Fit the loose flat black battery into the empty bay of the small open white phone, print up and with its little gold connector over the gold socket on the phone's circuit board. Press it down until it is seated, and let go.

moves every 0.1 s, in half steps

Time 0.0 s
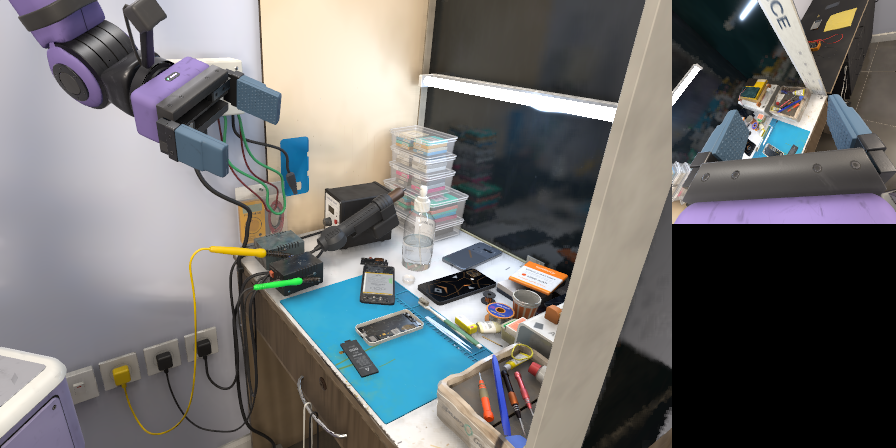C525 R478530369590530468459532415094e389425354

R499498498
R505508503499496504500
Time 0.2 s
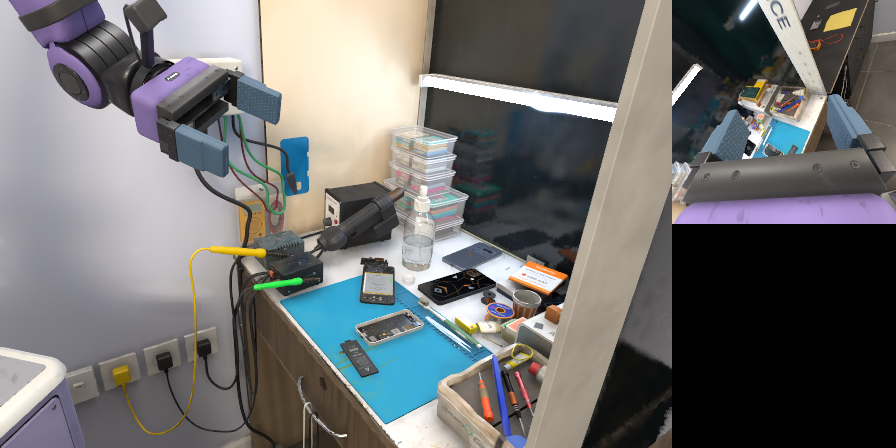C525 R478530369590530468459532415094e389425354

R515522514497492512500
R526540526492486521500
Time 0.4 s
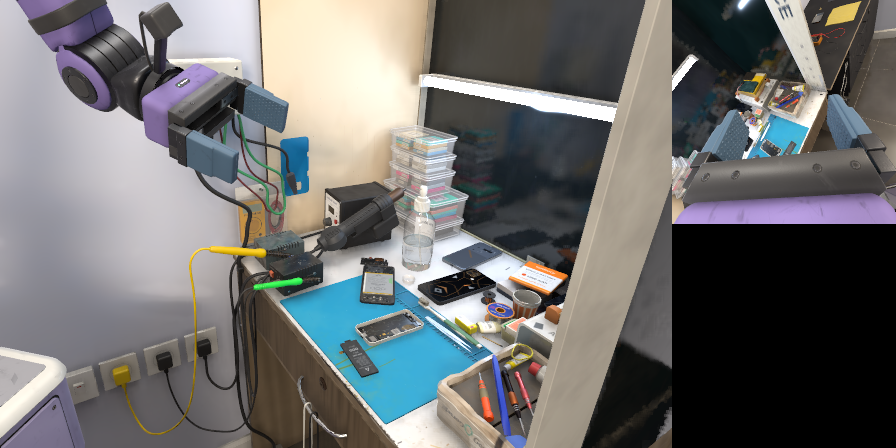C525 R480532371590533470460530413094e391426355

R536558535490480528500
R541570540489476532500
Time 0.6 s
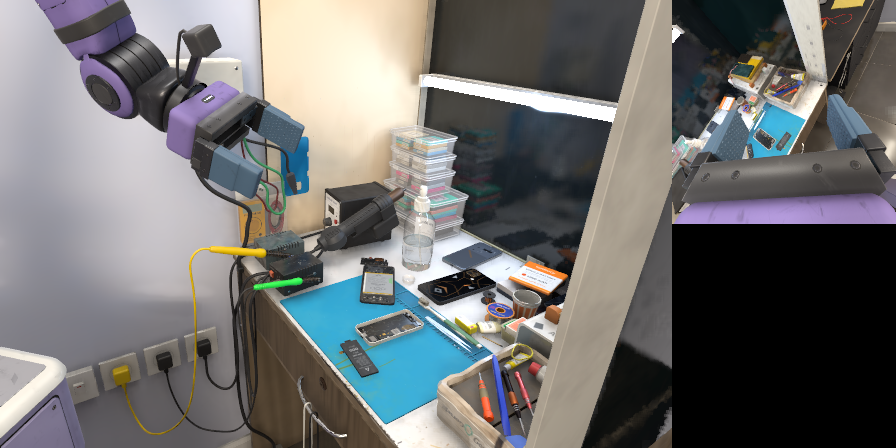C525 R485540376587544477465520408094e396428358

R544578545490474537500
R546582546490472537500
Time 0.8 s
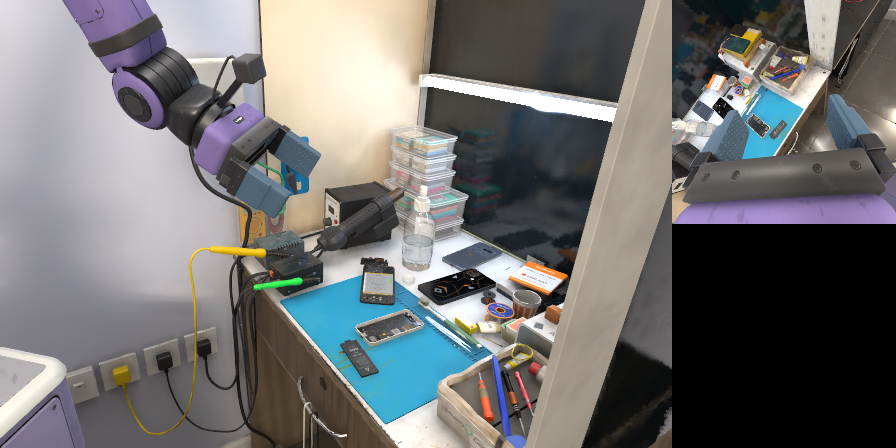C525 R490550381582555483472512405094e403431362

R544584545491472535500
R540586544493472533500
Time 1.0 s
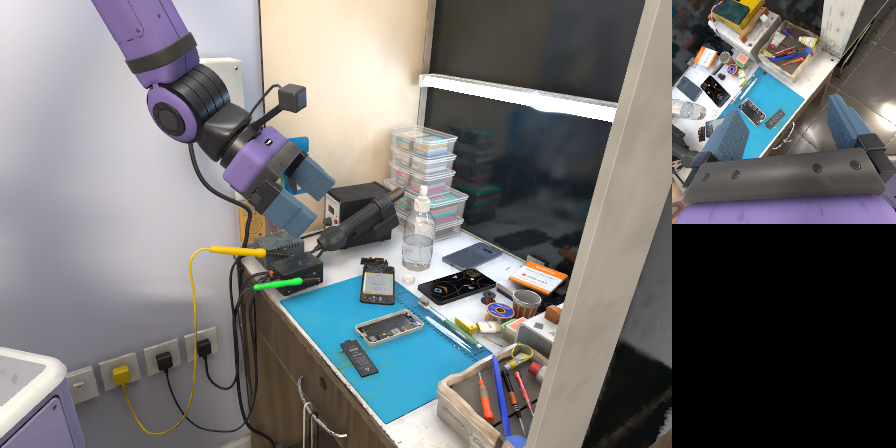C525 R495559386576564489481505402094e411435366

R539586541494472531500
R539588541494472529500
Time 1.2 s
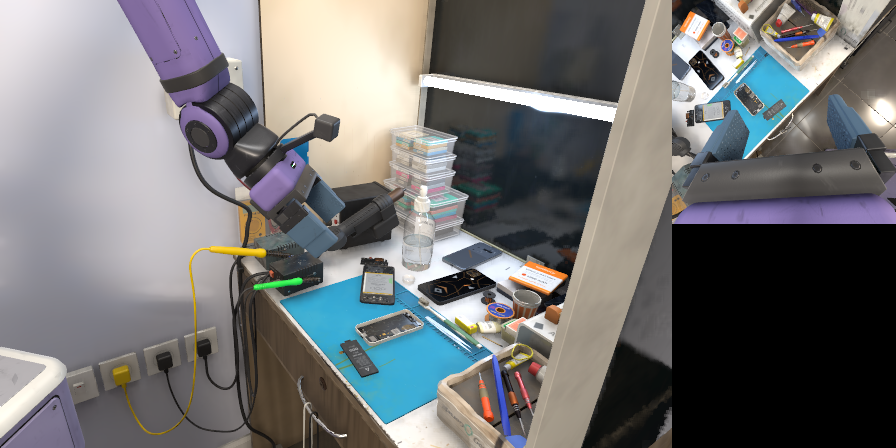C525 R500569391568573495491501400094e419440370

R535588539497474526500
R534590536498474524500
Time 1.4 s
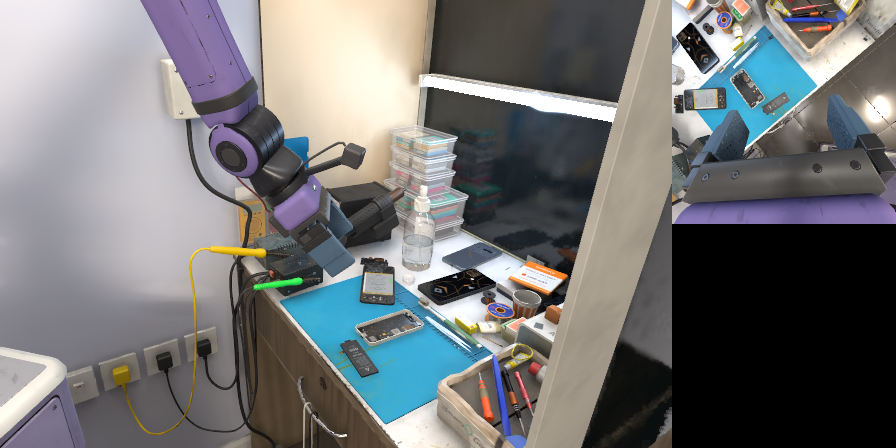C525 R504579395561579500501499400094e427446374

R532592536498472522500
R528590534497472520500
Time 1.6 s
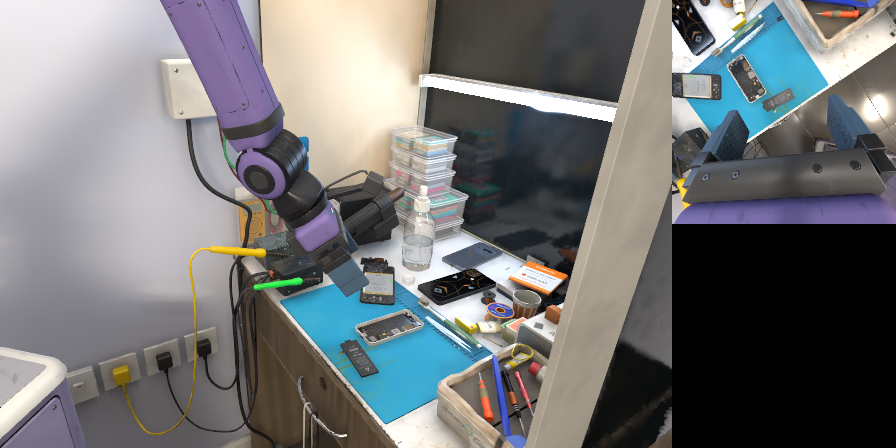C525 R508590399554584505511499401094e436453376

R527592532497472518500
R524594533498472516500
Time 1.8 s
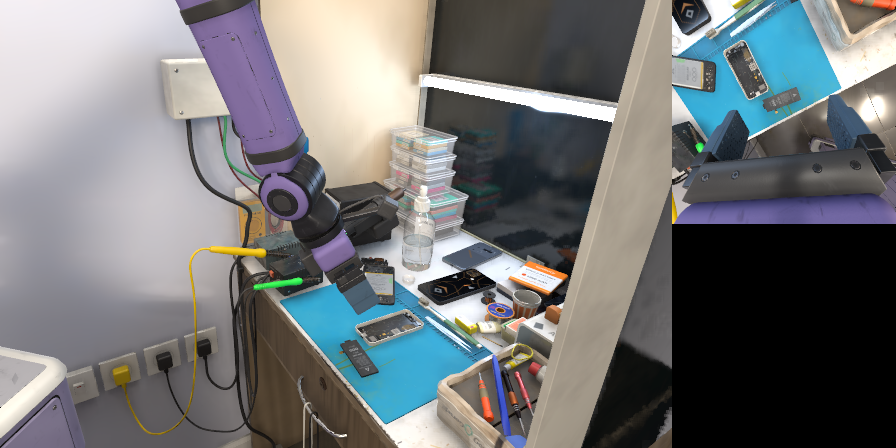C525 R511601403548587509522498402094e444460377

R524596527498474516500
R518586524498476514500
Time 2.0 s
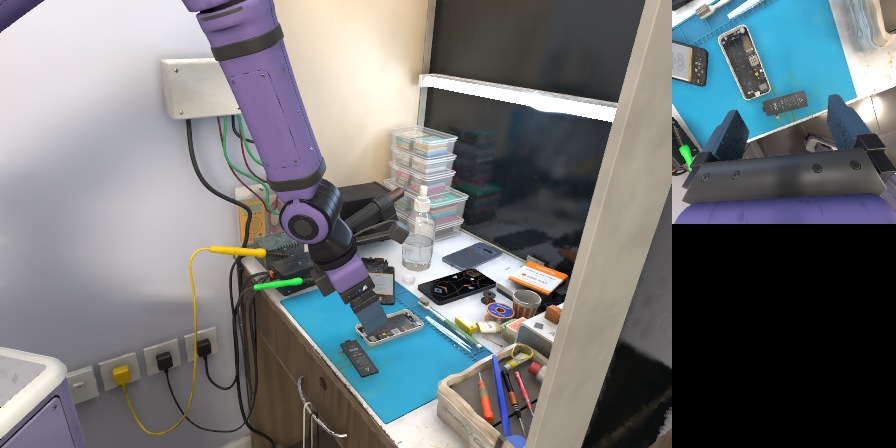C525 R513609405543590512529499404094e452469378

R512576518499478510500
R507558512500484506500
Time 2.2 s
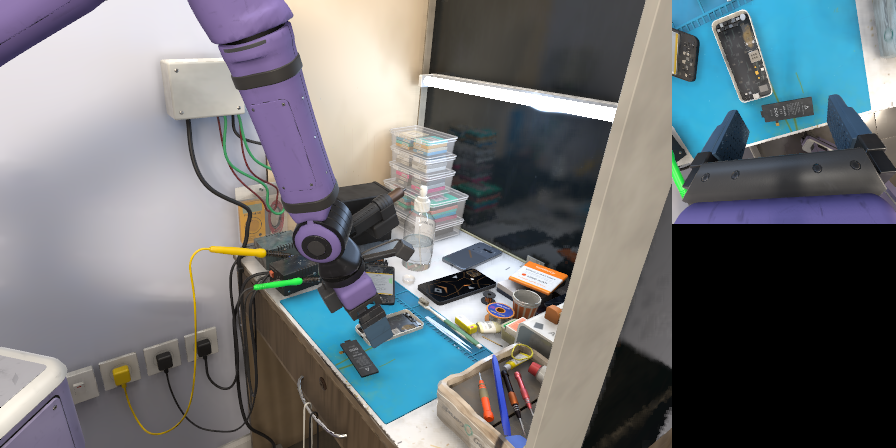C525 R515619408537592515539500408094e457477378

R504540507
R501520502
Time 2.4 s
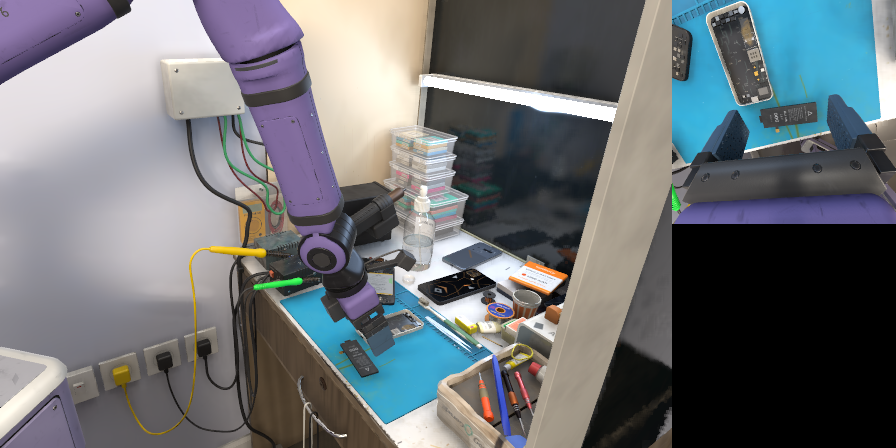C525 R515623409536592516540500408094e460481378

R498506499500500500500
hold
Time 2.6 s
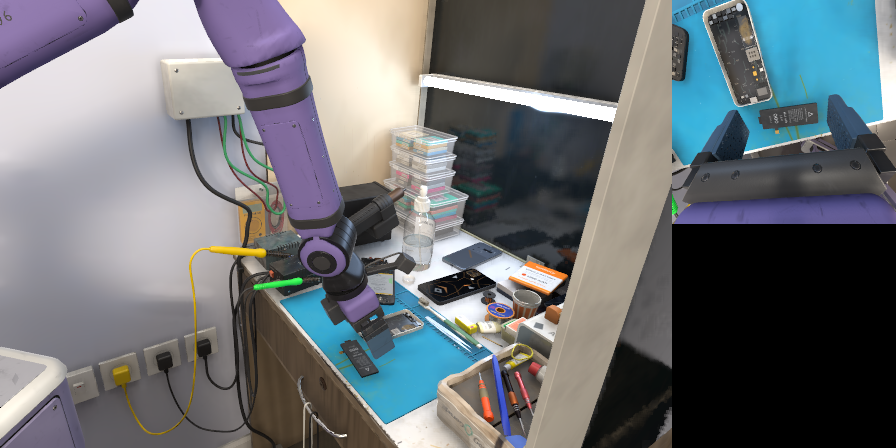C525 R515624409536592516540500408094e461482378

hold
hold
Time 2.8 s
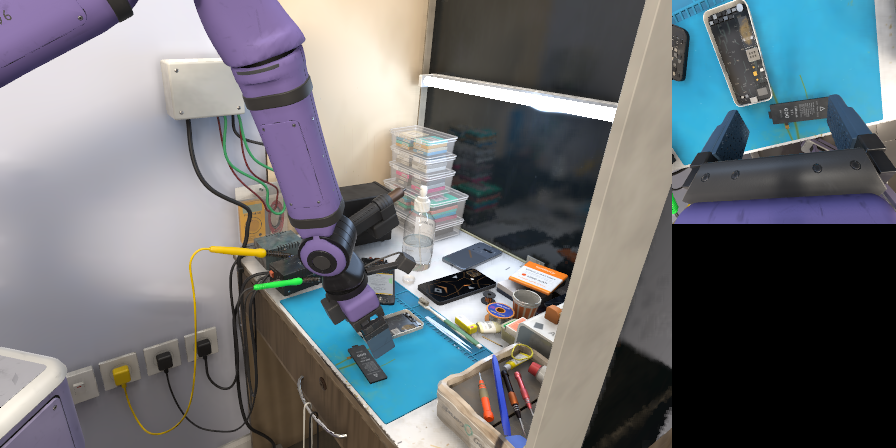C525 R515624409536592516540500408094e461482378

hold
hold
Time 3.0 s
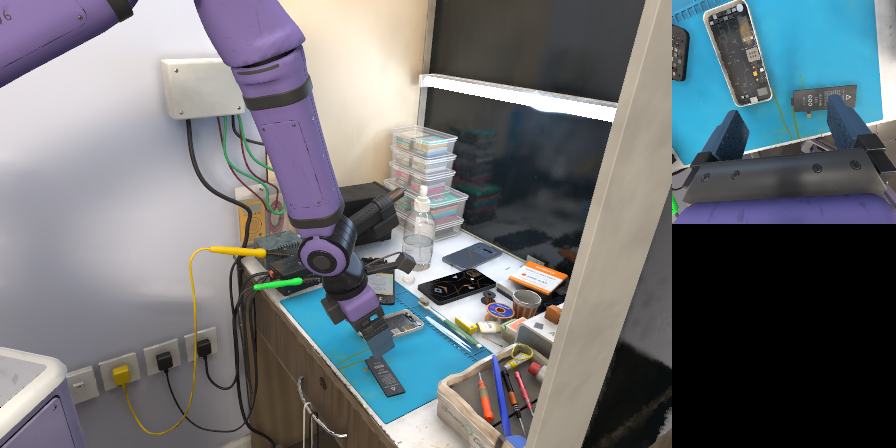C525 R515624409536592516540500408094e461482378

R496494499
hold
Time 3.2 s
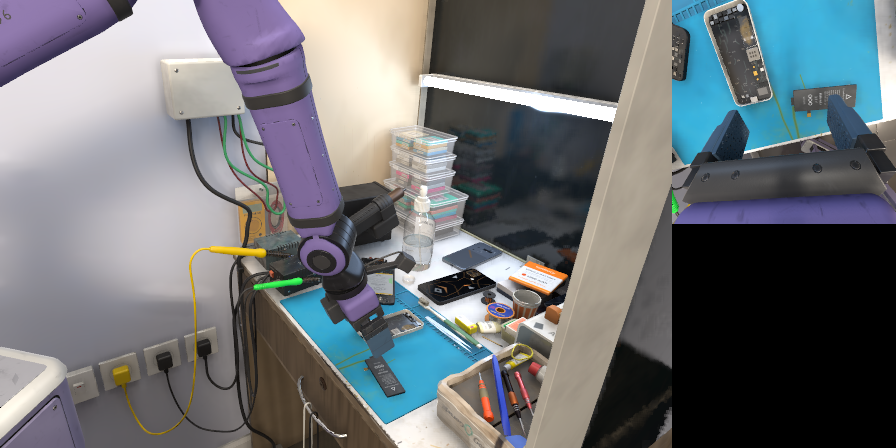C525 R515623409536592516540500408094e461482378

hold
hold
R510496486500502500500
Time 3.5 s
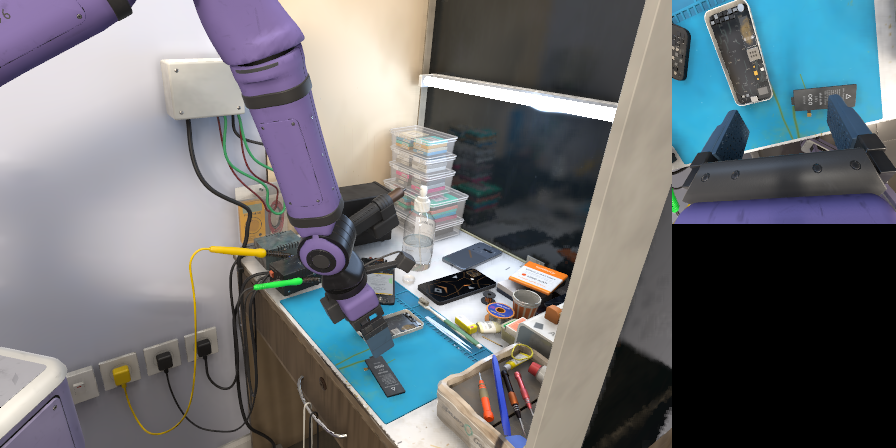C525 R515623409536592516540500408094e461482378

R522494471500504500500
R532496459500506500500
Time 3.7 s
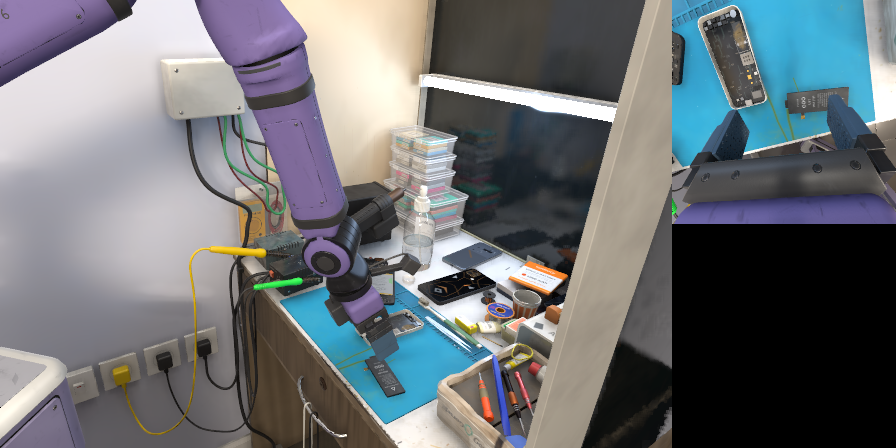C525 R518623406536592515539500408094e462482376

R535502454500508500500
R529508460500506500500
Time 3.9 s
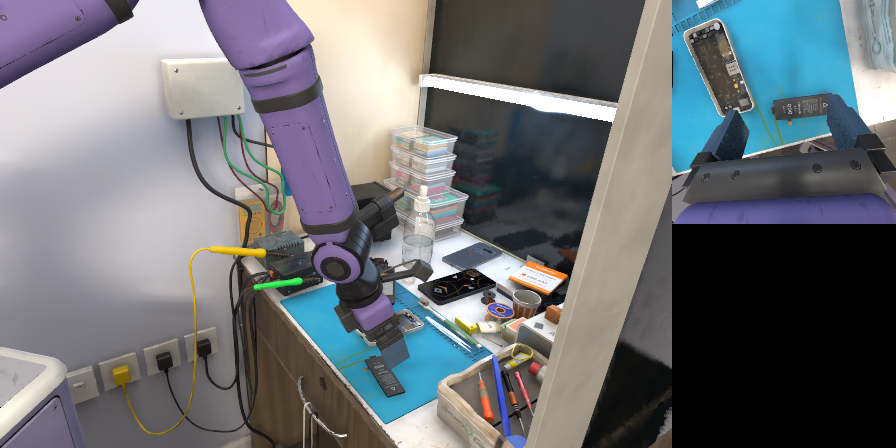C525 R522623401536592514536500407094e463483374

R520508470501504498500
R510504486
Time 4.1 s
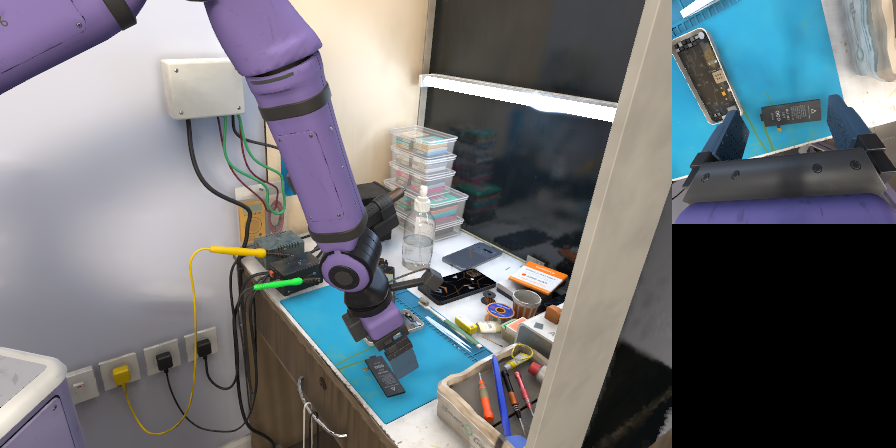C525 R524625398537592514535500406094e465484371

R502498494500502500500
R498496499
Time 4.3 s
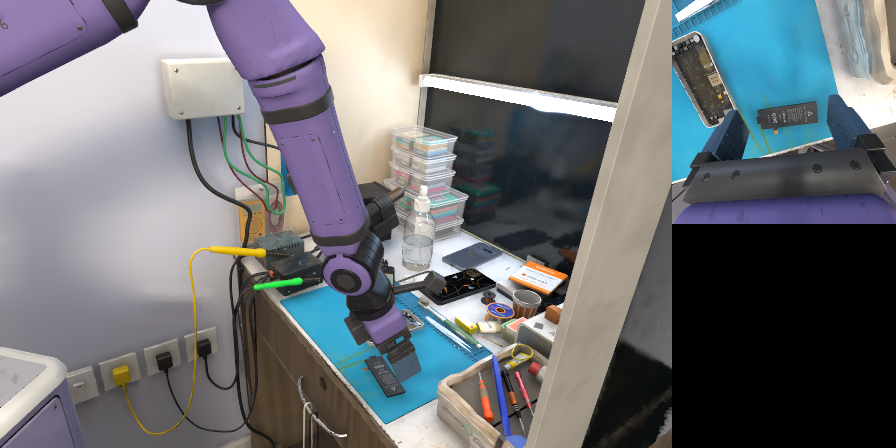C525 R525625397537592513534500406094e465485371

hold
hold
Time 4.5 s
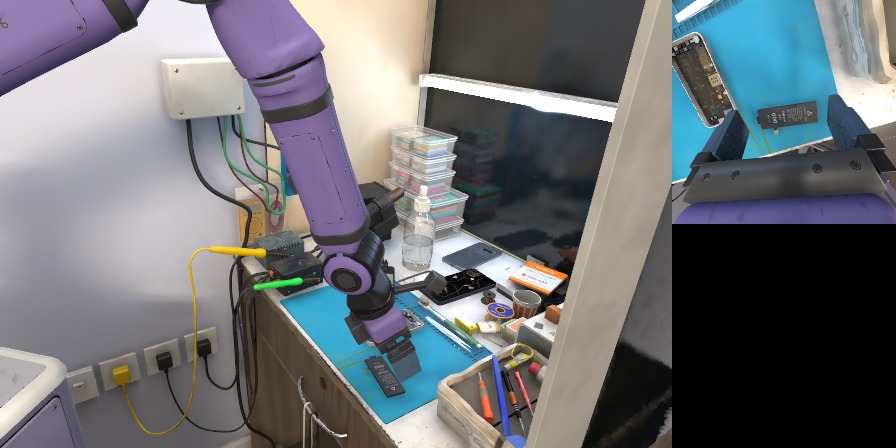C525 R525625397537592513534500406094e465485371

hold
R498512499
R498528499
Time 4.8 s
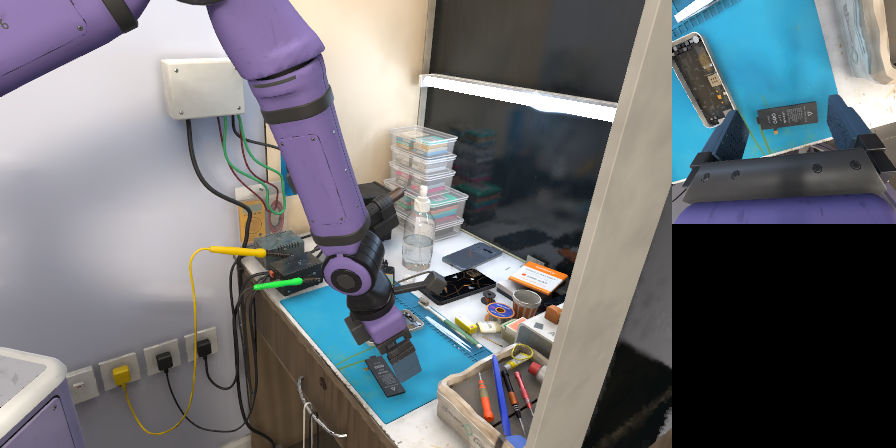C525 R525626397537592513534500406094e466486371

R498532499
R498526499
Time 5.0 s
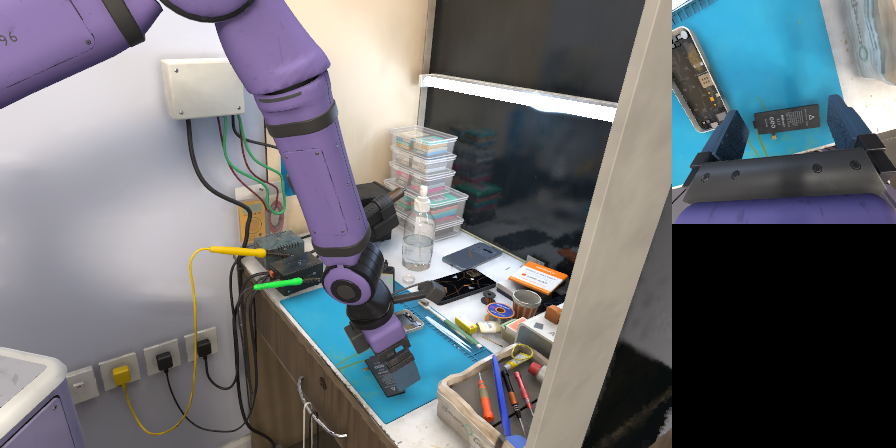C525 R525630397537592513534500406094e467489371

R498518499
R498514499
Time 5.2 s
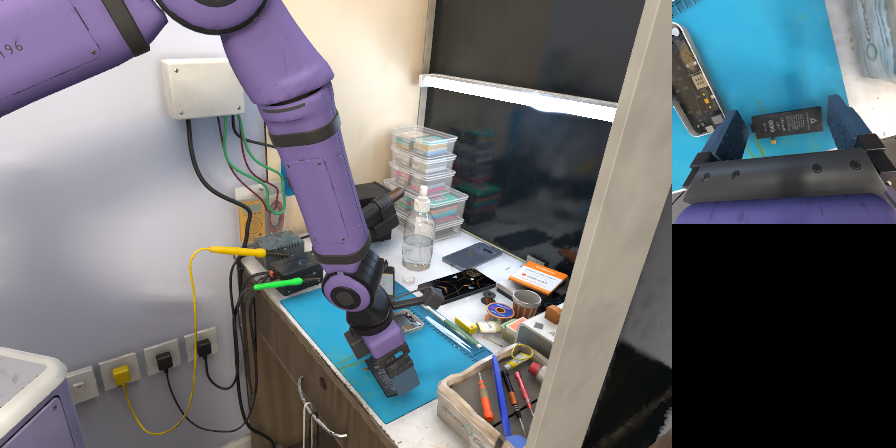C525 R525632397537592513534500406094e469491370

hold
R499500498
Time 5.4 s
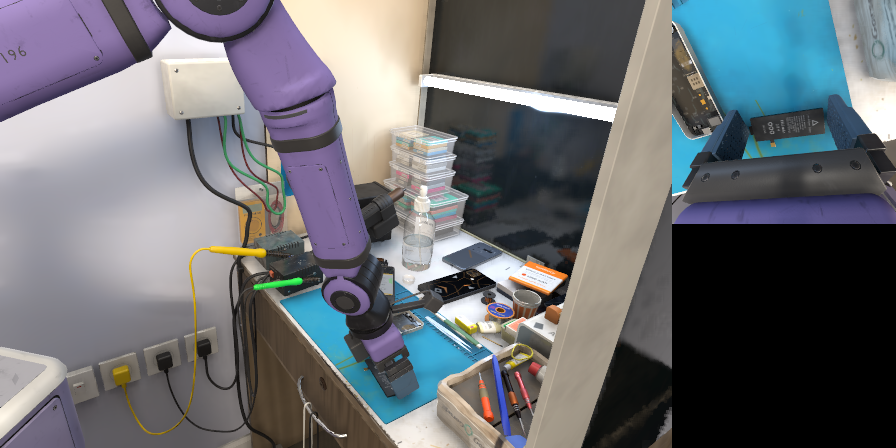C525 R525634398537592513534500406094e469492370

R499498498500500500481
hold
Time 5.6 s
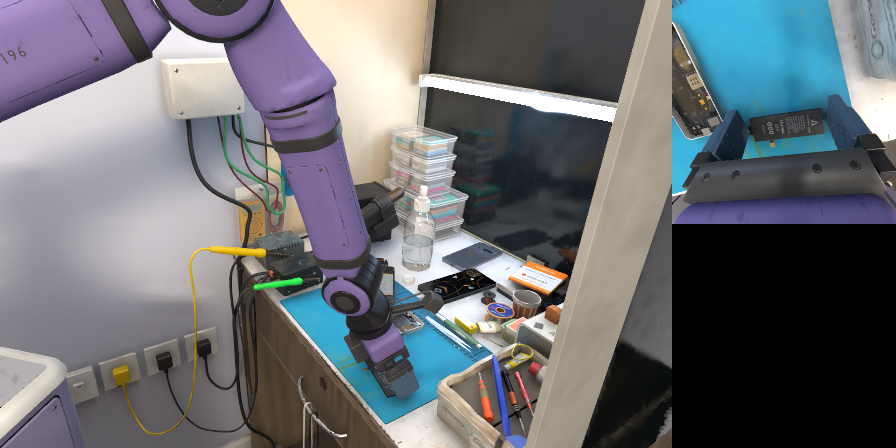C525 R525634397537592513534500406087e469492370

hold
hold
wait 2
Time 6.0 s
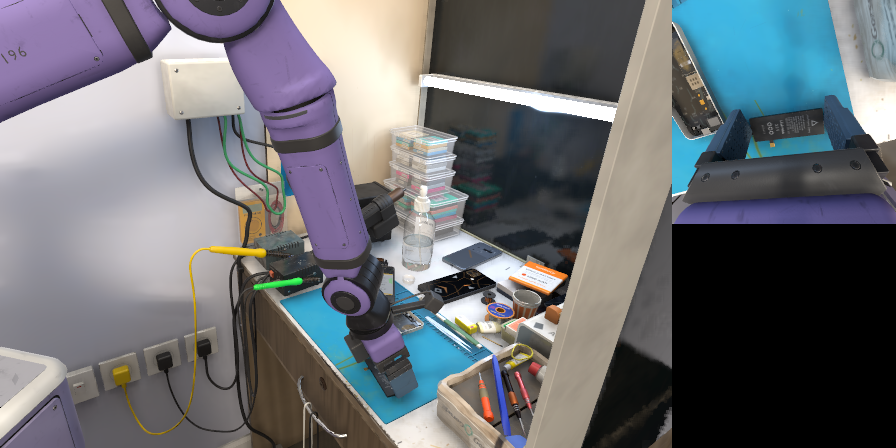C525 R525634397536592513534500406087e469492370

R497484503500492500500
R497472510499482502500
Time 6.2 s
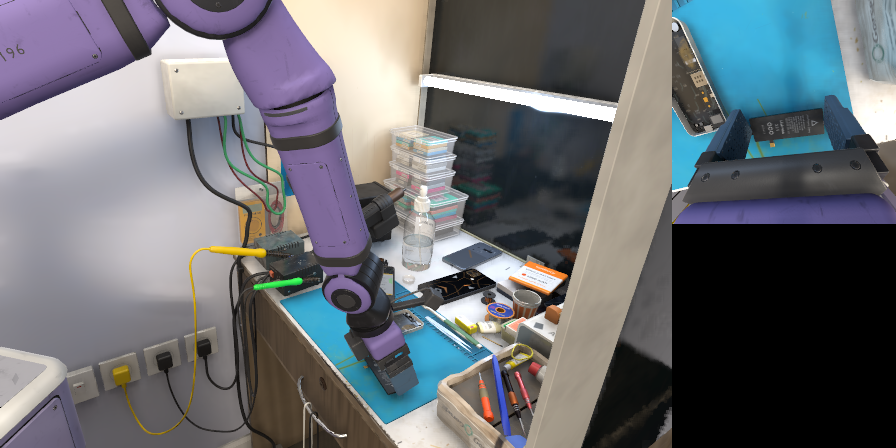C525 R525633398536592514536500407087e469491370

R497466518498468506500
R496468530498456508500
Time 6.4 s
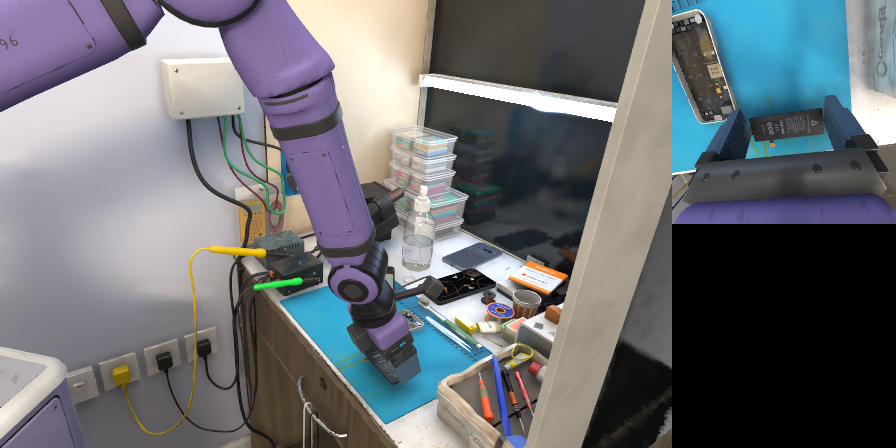C525 R525629401531593518550500414087e468489369

R497470541500446508500e491490510
R497472549502442509500e493496519
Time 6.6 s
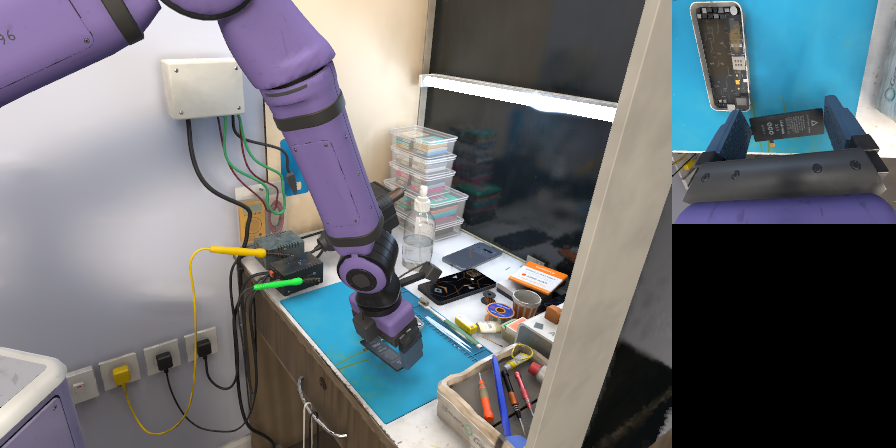C525 R524626405523594524567502426087e467488370

R496476555502440509500e494504521
R494480554502438507500e498510524
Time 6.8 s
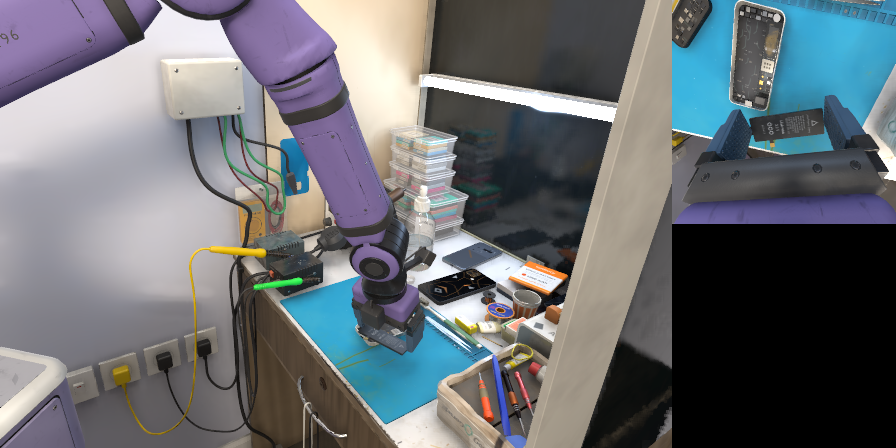C525 R524624412514595529582505443087e466488373

R494484554505440503500e499516527
R494486554506440502500e500520523
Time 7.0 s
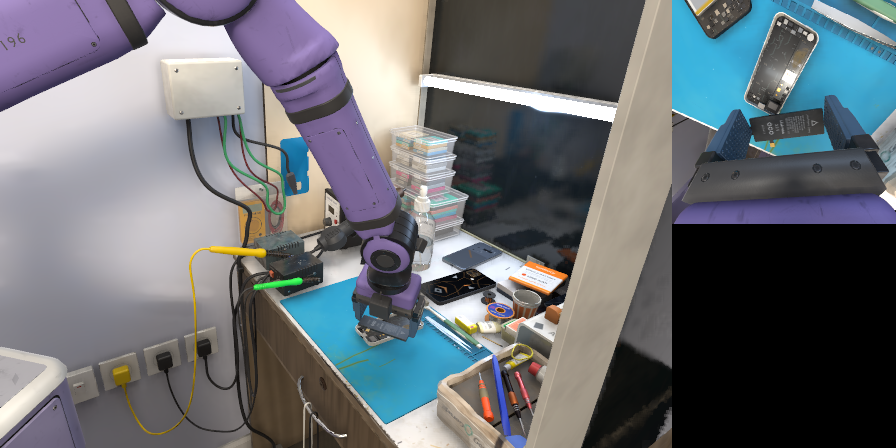C525 R524623416508594532591507458087e466489375

R494490554506440502500e501524525
R492492552506440500500e500526531
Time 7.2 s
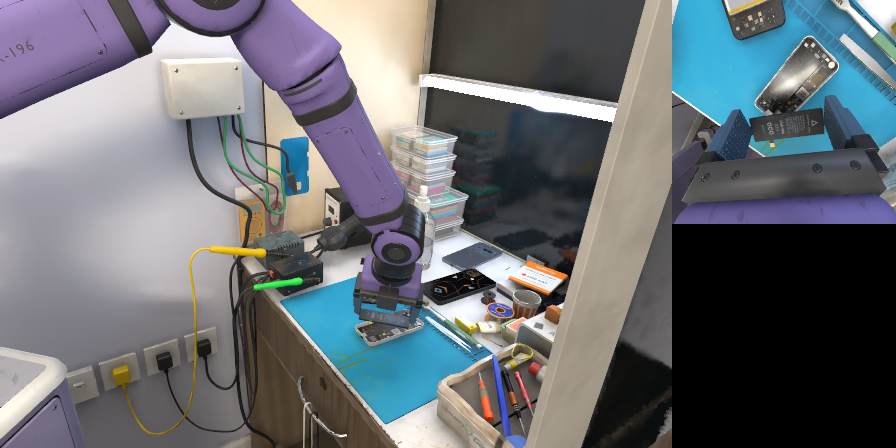C525 R523622424497593536599508486087e466492378

R492494552507440496500e498526531
R493496548508442494500e497528532
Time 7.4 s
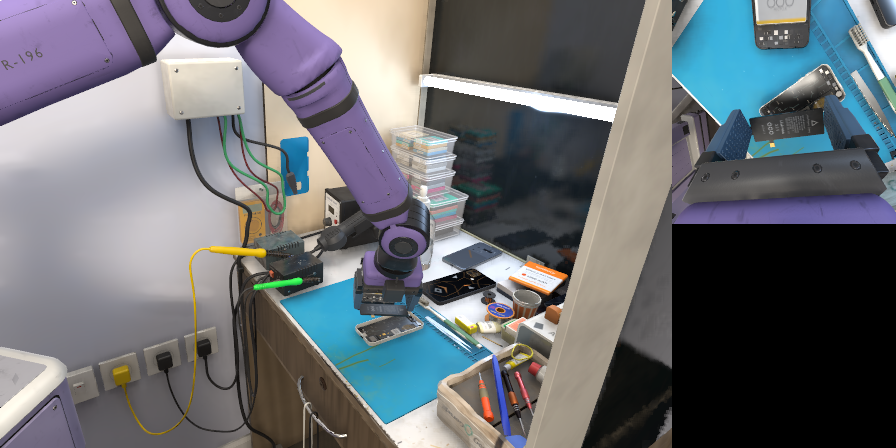C525 R523622429491593537599506509087e466494382

R492500545506446493500e497530534
R493500540504450493500e495528534
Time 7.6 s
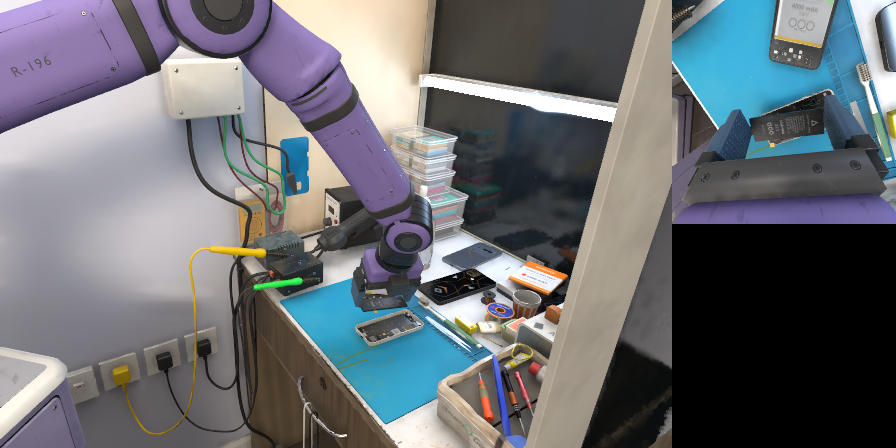C525 R522622433487592537597504525087e465498385

R494506529504460493500e494528531
R495508519503470495500
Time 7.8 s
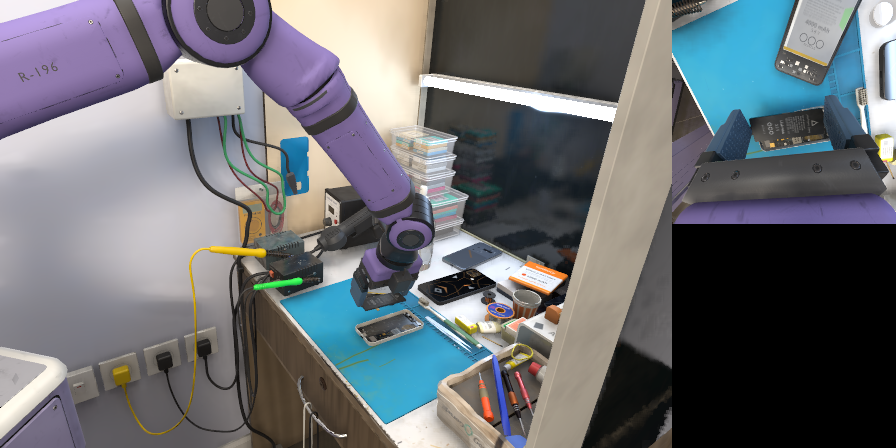C525 R522623438483592535590501543087e465500389

R496510507
R498508501500496500500
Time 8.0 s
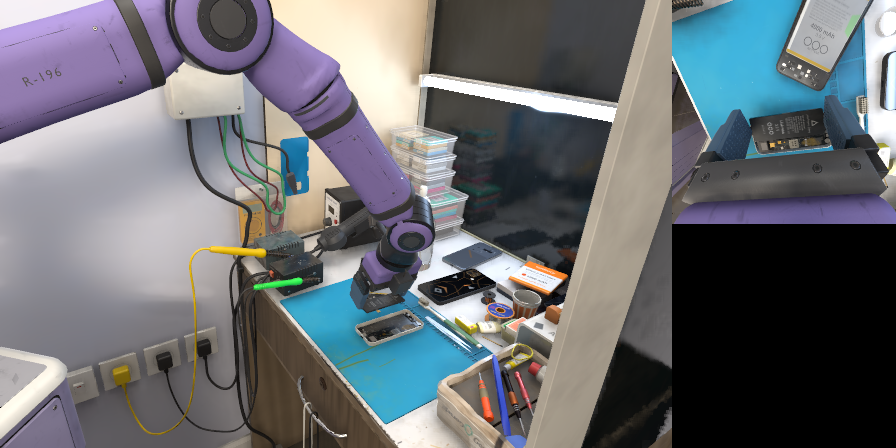C525 R521624438482592535589500546087e465502390

hold
R499498498
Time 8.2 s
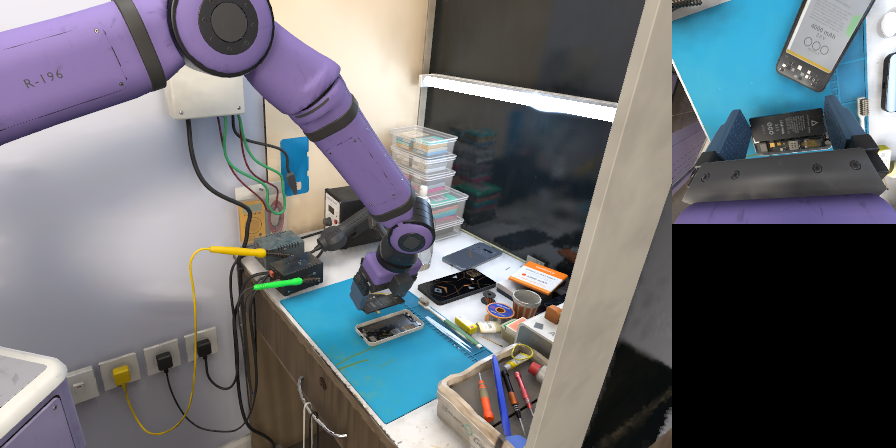C525 R521625438482592535589500546087e465503390

hold
hold
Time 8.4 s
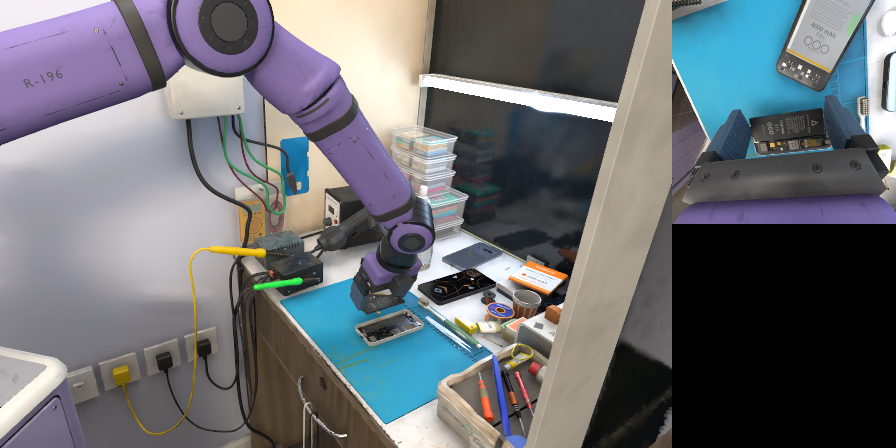C525 R521625438482592535589500546087e465503390

R503504490499500498500
R507510481497500497500
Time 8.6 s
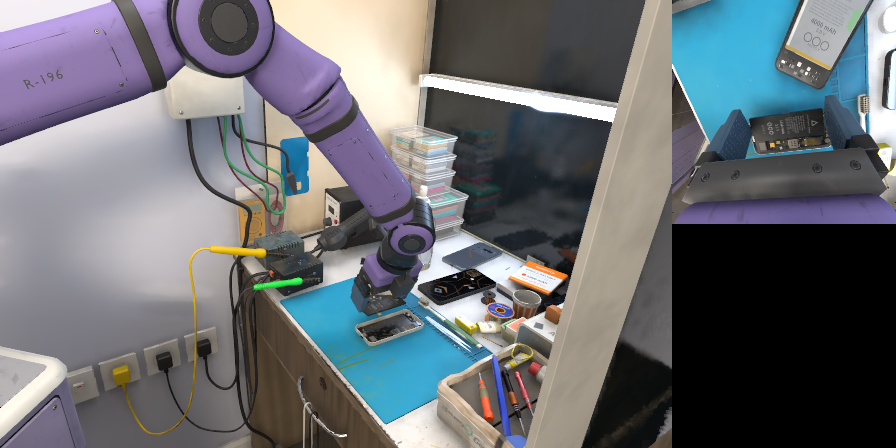C525 R522626437482592534589500546087e465503390

R510518478495500497500
R509522482e501520513
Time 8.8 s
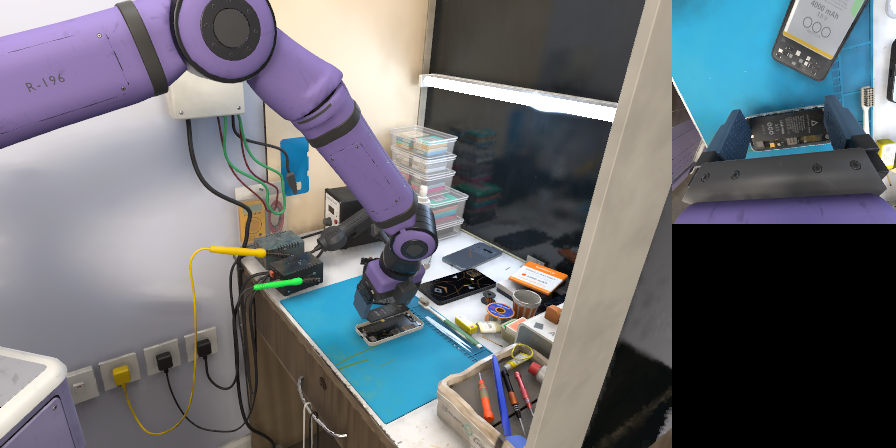C525 R523628435483593532589500546087e466505390

R504520486496498499500e497520518
R500514494e498516514
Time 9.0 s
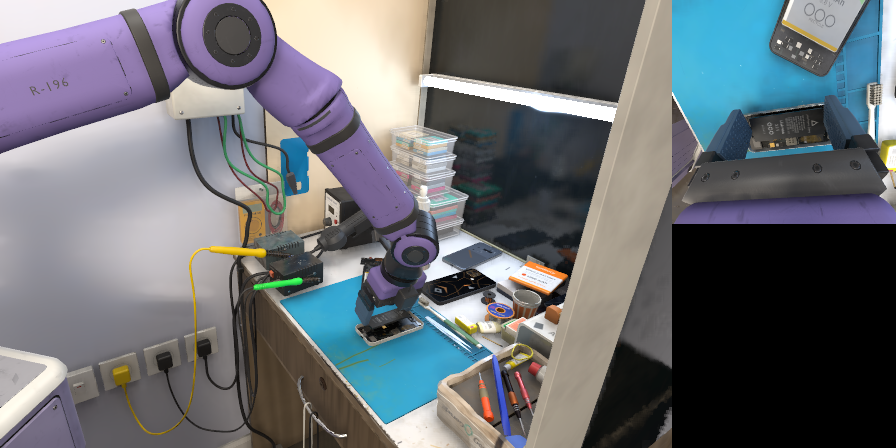C525 R524631434483594531588500547087e465507392

R499512498e500514508
R498510499e501512502
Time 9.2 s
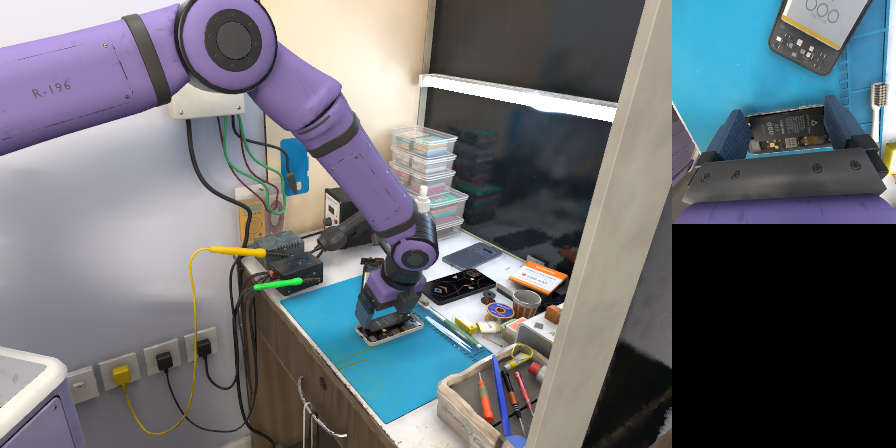C525 R524632433483594531588500547087e465508393

R498506499506502502500e506510493
R498504499510502503500e512510485
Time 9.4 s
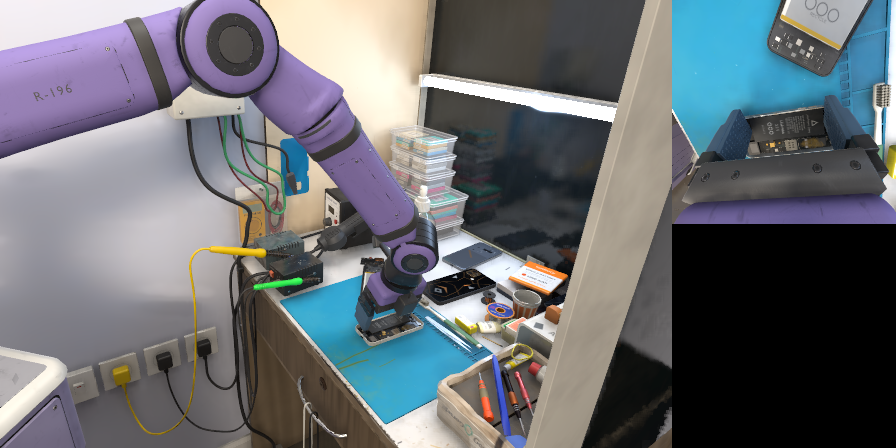C525 R524633433483593533589500546087e466509392

R499506498
R498506499
